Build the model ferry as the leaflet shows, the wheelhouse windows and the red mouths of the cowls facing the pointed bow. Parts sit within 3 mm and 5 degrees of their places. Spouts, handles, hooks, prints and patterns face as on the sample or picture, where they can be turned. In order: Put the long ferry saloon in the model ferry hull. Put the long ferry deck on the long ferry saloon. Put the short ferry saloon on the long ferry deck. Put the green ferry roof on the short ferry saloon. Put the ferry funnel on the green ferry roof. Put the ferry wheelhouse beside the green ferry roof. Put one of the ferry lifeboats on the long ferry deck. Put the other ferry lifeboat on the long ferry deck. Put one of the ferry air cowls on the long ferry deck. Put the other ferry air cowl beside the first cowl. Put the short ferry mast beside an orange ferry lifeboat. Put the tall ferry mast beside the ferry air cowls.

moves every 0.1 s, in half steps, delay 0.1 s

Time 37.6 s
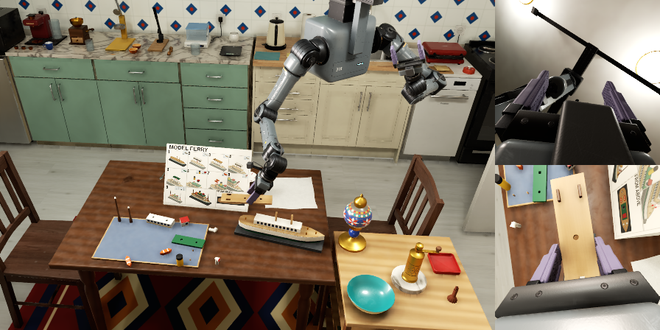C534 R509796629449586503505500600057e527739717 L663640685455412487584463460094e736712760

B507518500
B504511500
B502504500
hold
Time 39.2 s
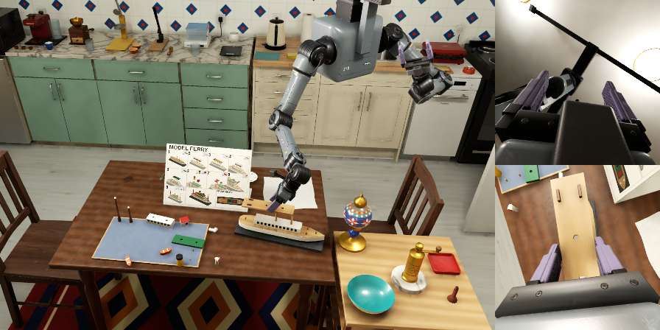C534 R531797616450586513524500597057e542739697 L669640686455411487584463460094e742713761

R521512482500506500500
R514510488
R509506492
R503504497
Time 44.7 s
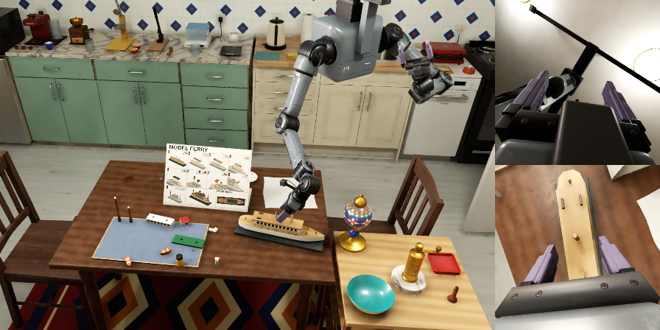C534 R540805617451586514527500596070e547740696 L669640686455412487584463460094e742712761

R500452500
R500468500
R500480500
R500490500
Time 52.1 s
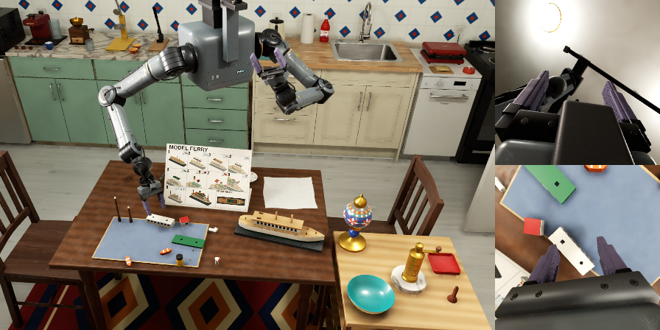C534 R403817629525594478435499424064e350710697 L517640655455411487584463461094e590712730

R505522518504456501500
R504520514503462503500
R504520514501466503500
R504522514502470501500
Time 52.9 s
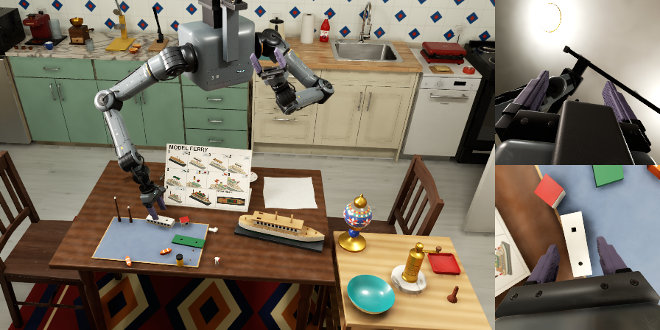C534 R404827634529595491471500404064e350710685 L517640655455411487584463461094e590712730

hold
R500502500500500500500
hold
hold
hold
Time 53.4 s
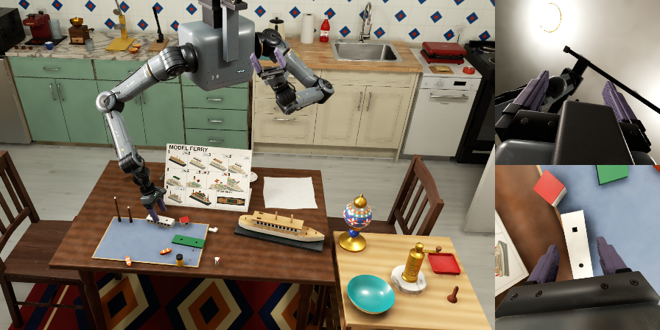C534 R404828634529595491471500404064e351711686 L517640655455411487584463461094e590712730

R495514503
R492528504e506508489
R497530503e506506481
R498526499e509508486
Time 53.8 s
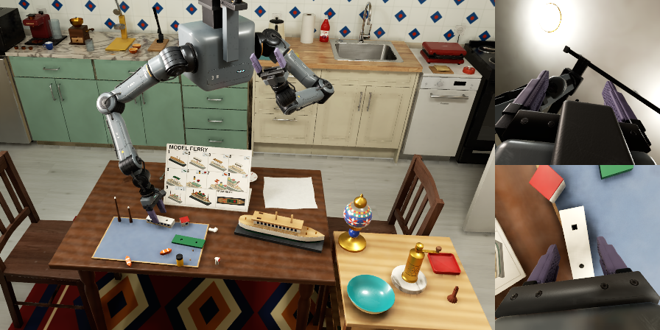C534 R403833634529595491471500404064e352713684 L517640655455411486584463461094e590713730

R498520499e508508490
R499514502e503504490
R498506499
hold
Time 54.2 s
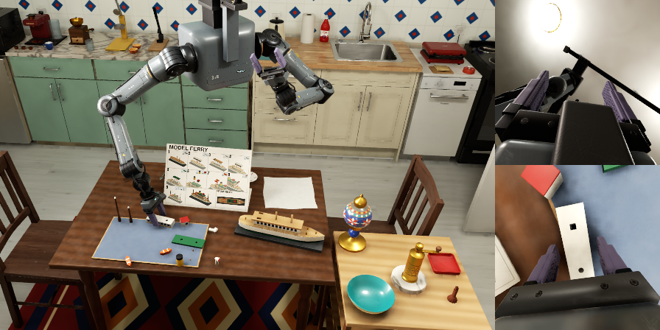C534 R403836634529595491471500404064e353714682 L517640655455411487584463461094e590713730

hold
hold
R500500500500500500460
R500500500500500500460
R500500500500500500460
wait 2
R500500500500500500460
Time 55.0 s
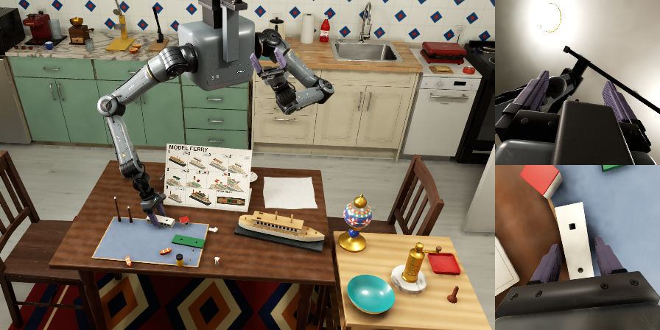C534 R403836634529595491471500404042e353714682 L517640655455411487584463461094e590713730

R500500500500500500460
hold
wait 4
R502484501
R500464500
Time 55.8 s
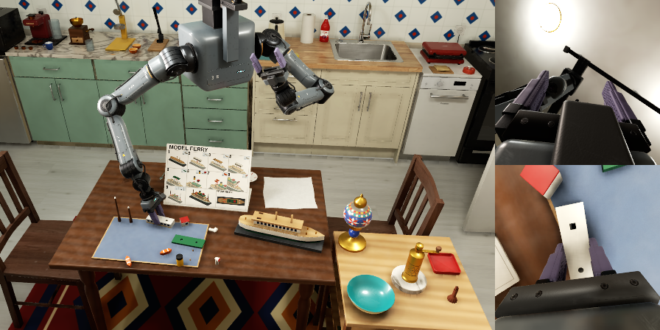C534 R403833634529595491471500404039e353713682 L517640655455412487584463461094e590713730

R498442499
R501424498
R507408498e467430491
R513400498e471428493
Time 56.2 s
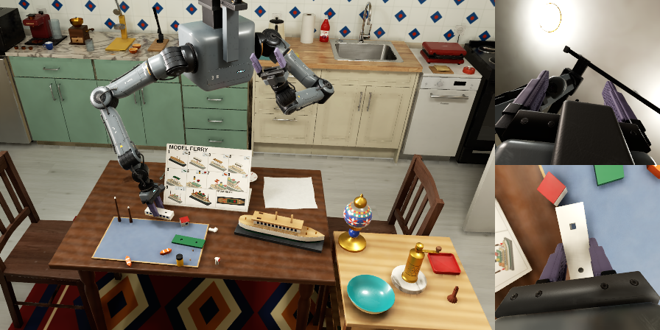C534 R404815634529595491471500404039e346700680 L517640655455412487584463461094e590713730

R523400499e478438495
R539406496e489474515
R564436491e507528517
R588468487e522552484
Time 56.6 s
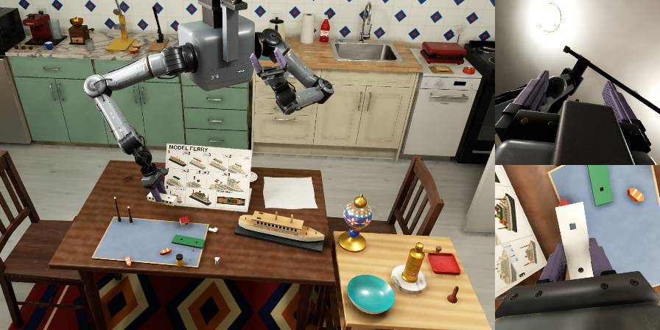C534 R412799634529595491471500404039e343694682 L517640655455411487584463461094e590712730

R604488484501498498500
R607496482
R604500484
R604500485
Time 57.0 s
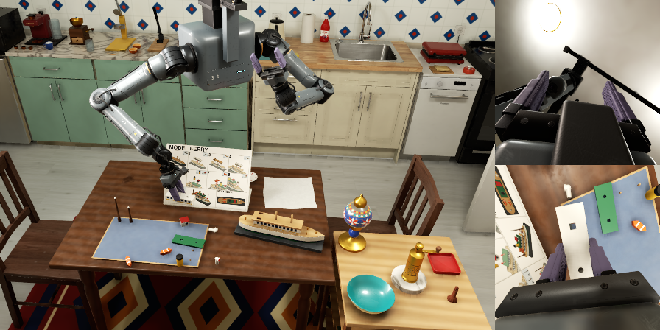C534 R435798630529595491472500404039e352707670 L517640655456411487584464461094e590713730

R606500486
R606498484
R609498483
R606498484e593568472
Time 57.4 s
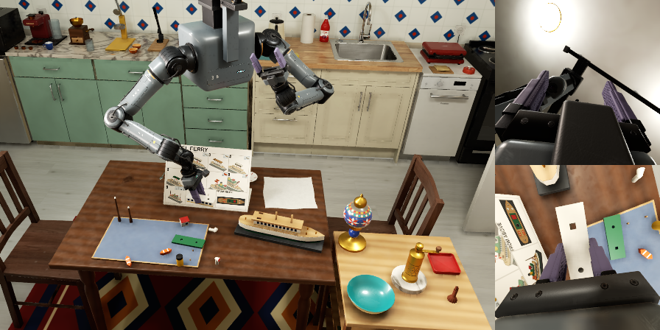C534 R462798626530595492472500404039e370724663 L517640655456411487584464461094e590713730

R606498486e599560475
R606498486
R604498484
R604498484
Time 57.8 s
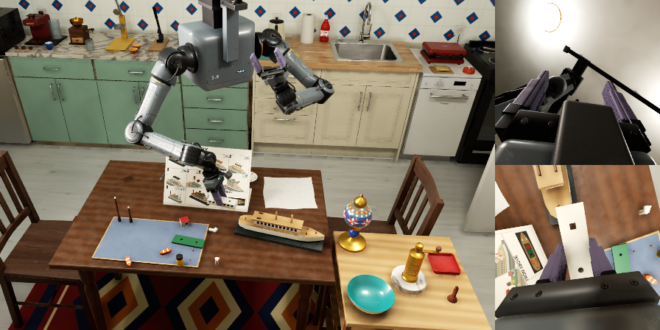C534 R485798623530595492472500404039e392735656 L517640655456411487584464461094e590713730

R604500485
R604500485e600516482
R604498485e599510486
R605498488
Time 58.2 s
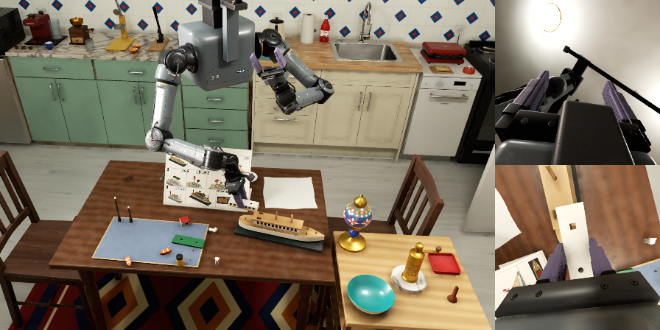C534 R508798620530595492472501404039e414738652 L517640655456411487584464461094e590713730

R601498487
R597498485498498499500
R588498487
R580500488
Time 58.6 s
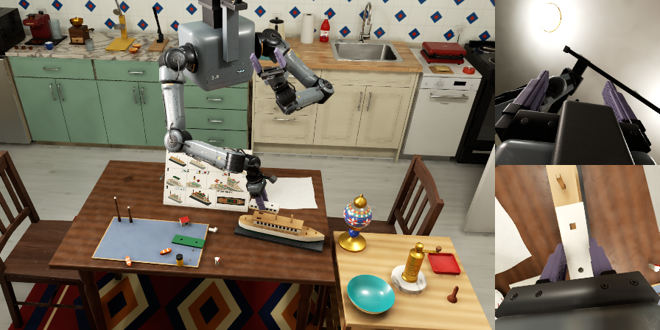C534 R527798618530595492473500404039e434735648 L517640655456411487584463461094e590713730

R568500491
R558502491
R544506493
R535508495e532492504
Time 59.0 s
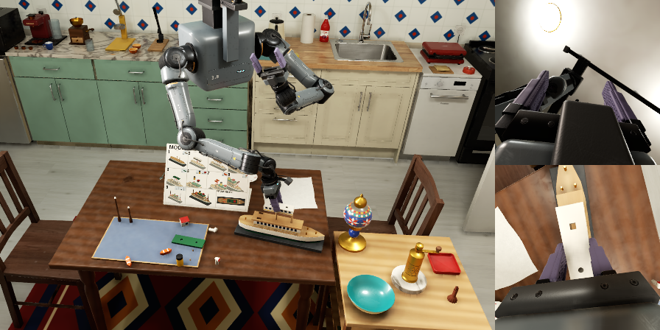C534 R540799616530595491473500404039e446730646 L517640655455411487584463461094e590713730

R522510497
R511510499
R503506499
hold
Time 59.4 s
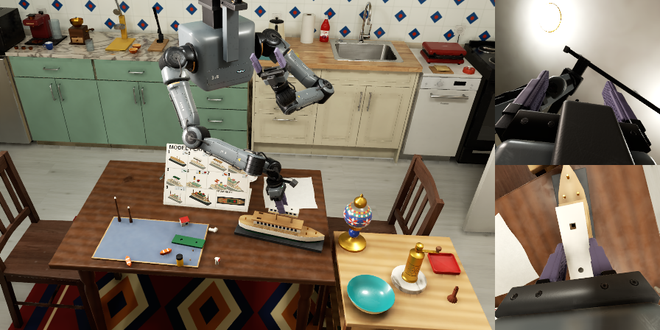C534 R543801615530595491473500404039e449730647 L517640655455411487584463461094e590713730

R500500500
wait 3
R501504503
R501506503
R501508503
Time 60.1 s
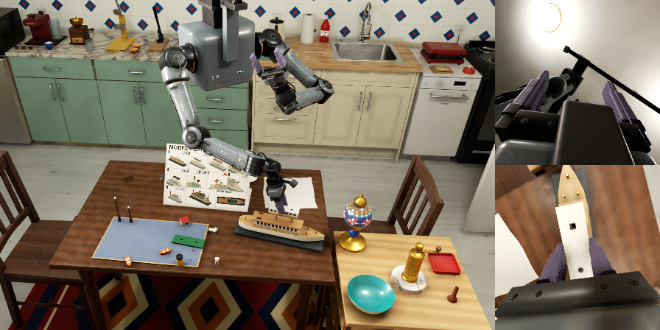C534 R544802616530595491473500404039e449730647 L517640655455411487584463461094e590713730

R500510500
R500510500
R500500500
hold
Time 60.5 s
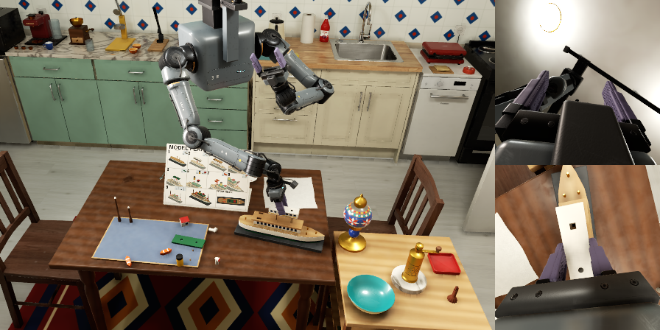C534 R544802616530595491473500404039e449730647 L517640655455411487584463461094e590713730

hold
hold
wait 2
R500494500
R500490500
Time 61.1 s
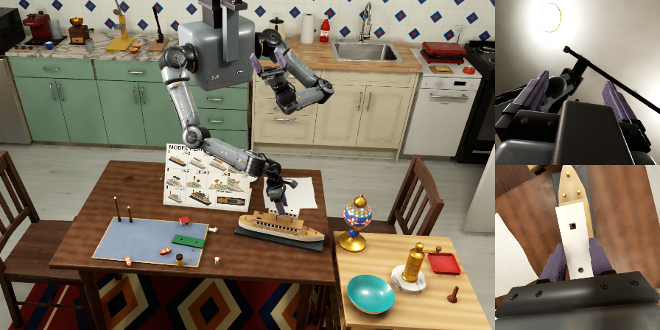C534 R544802616530595491472500404039e449730647 L517640655455411487584463461094e590713730

hold
hold
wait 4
R501500498501500498500
R501504498
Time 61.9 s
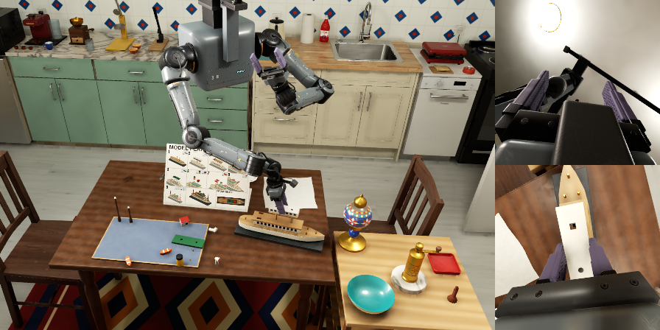C534 R544801616530595491473500404039e449730647 L517640655455411487584463461094e590713730

R498508499
R500510500
R500510500
R500510500
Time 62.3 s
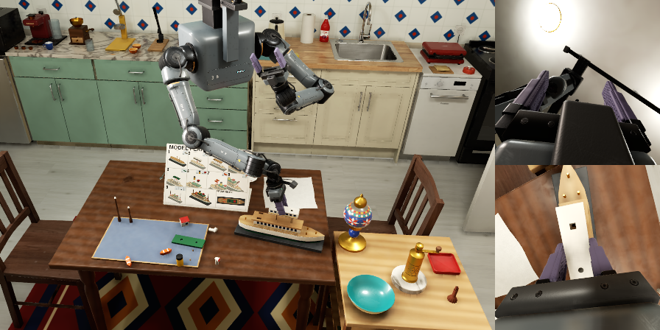C534 R544802616530595492473500404039e450730647 L517640655455411487584463461094e590712730

R500500500
hold
hold
hold
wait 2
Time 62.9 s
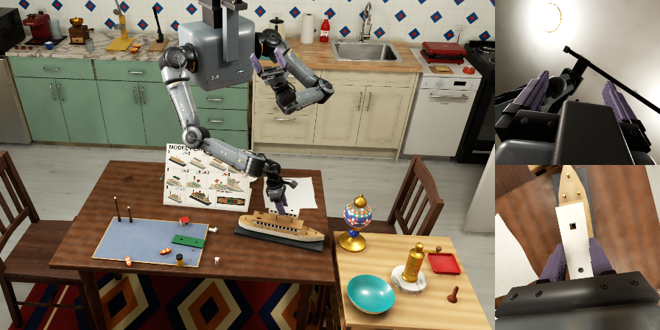C534 R544802616531595492472500404039e449730647 L517640655455411487584463461094e590713730

hold
R500502500
R500504500
R500506500
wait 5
R498508499
hold
R496506501
R497506503
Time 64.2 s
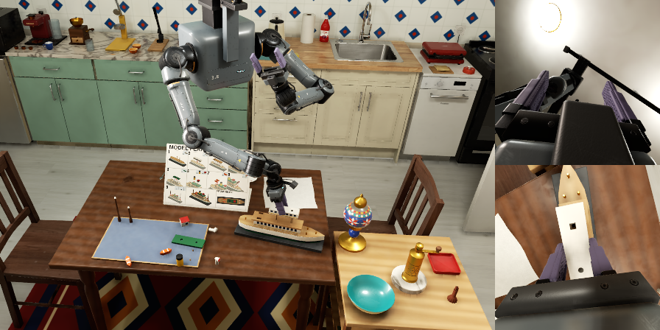C534 R544802616531595492472501404039e449730647 L517640655455412487584463461094e590713730

hold
hold
R499508504
R501508504
hold
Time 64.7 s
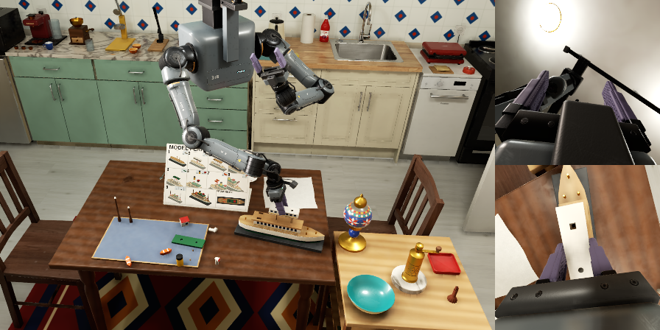C534 R544802616530595491472500404039e449730647 L517640655455411487584463461094e590712730

R501508503
R501506503
R500506500
hold
R498506499
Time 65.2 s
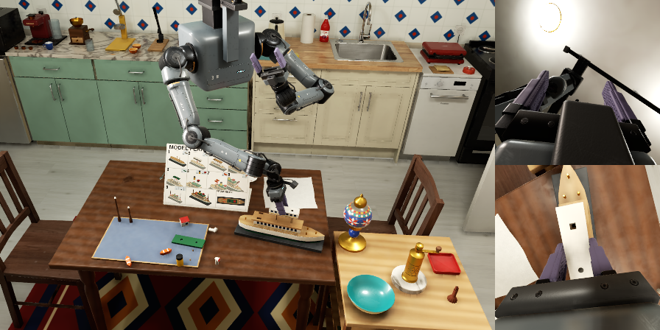C534 R544802616531595492472500404039e450730647 L517640655455411487584463461094e590713730

R498504499
R498504499
R498504499500500500500
R498504499
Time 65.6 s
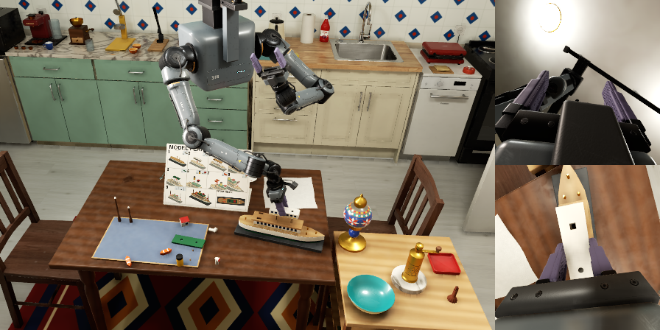C534 R544804616531595492472501404039e449730647 L517640655455412487584463461094e590713730

R500506500
R500506500500500500500
R500504500499500497500
R500504500
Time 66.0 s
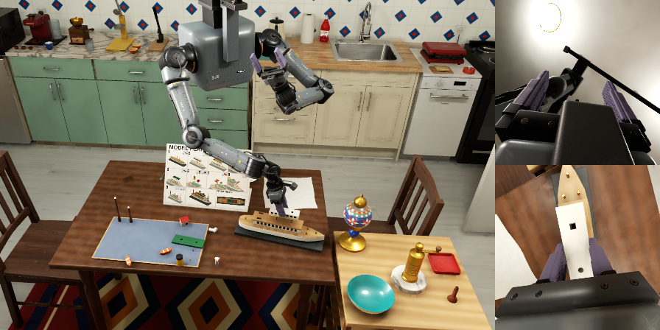C534 R544805616532594491472501404039e449730647 L517640655455411487584463461094e590713730

R500506500
R500508500
R502506501
R502506501
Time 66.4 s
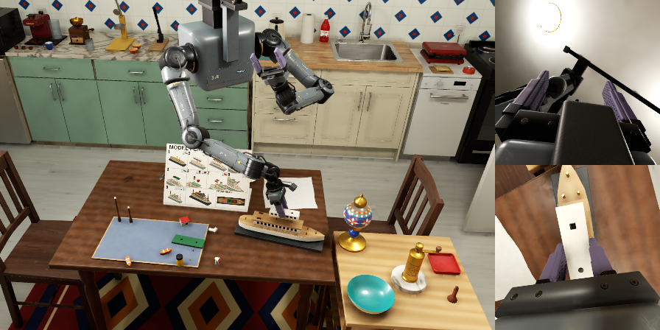C534 R544806616533594491472500404039e449730647 L517640655455411487584463461094e590713730

R501506498
R500506500
R500506500
R500508500
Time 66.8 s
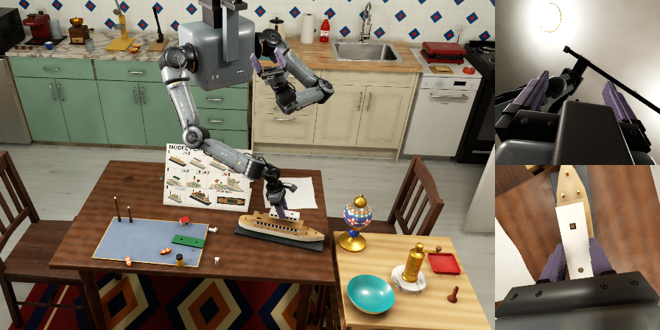C534 R544808616532594491472500404039e449730647 L517640655455411487584463461094e590713730

R500508500501500498500
R500506500
R500508500
R500508500
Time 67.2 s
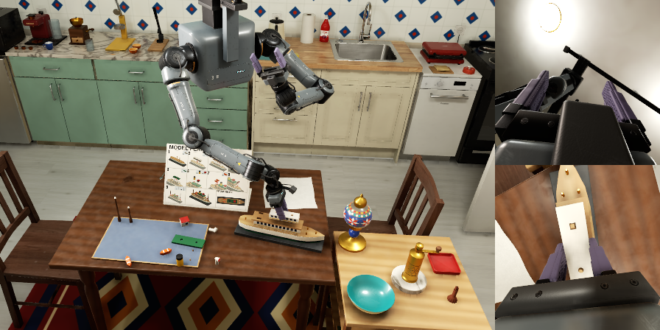C534 R544809616533594491473501404039e449730647 L517640655455411487584463461094e590713730

R502506501
R503506499
R501506498
R502506501
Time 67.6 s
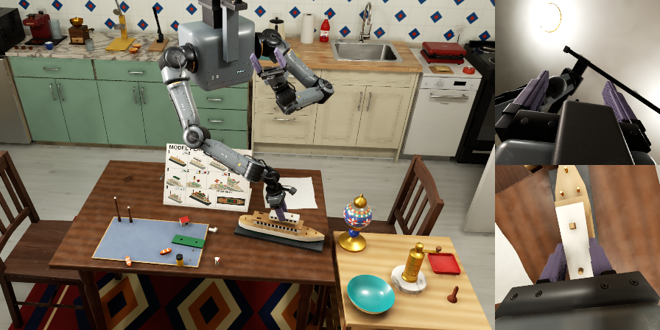C534 R544811616533594491473501404039e450730647 L517640655455411487584463461094e590713730

R502508501
R502508501
R500506500
R500506500
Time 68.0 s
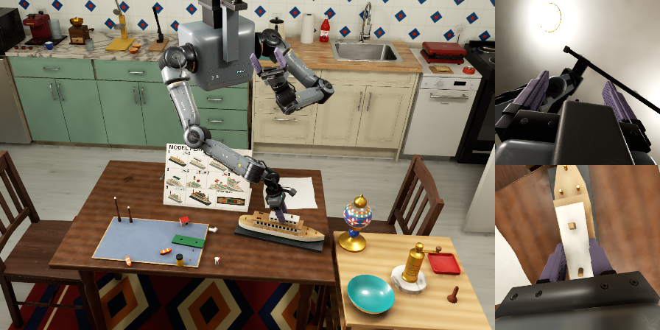C534 R544813616533594491473501404039e451730648 L517640655455411487584463461094e590713730

R500508500
R500508500
R500510500500500500500
R497508501499500502500
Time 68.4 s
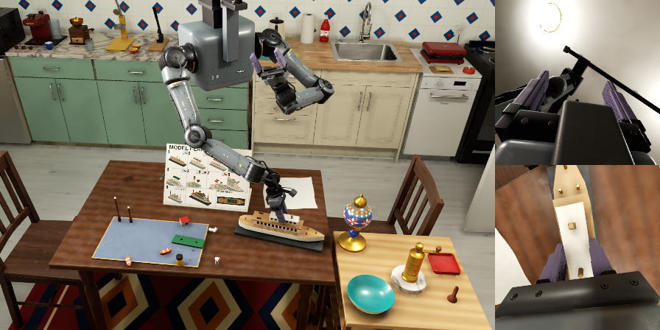C534 R545813616532594491472500404039e452729648 L517640655455411487584463461094e590713730

R497506501499500502500
R497506501501500504500
R496506501
R500500500500500500500
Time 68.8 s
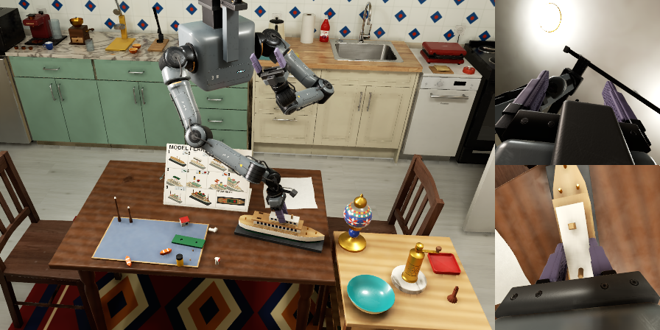C534 R545813616531595491472500404039e452729648 L517640655455411487584463461094e590713730

hold
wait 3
R500500500500500500513
hold
hold
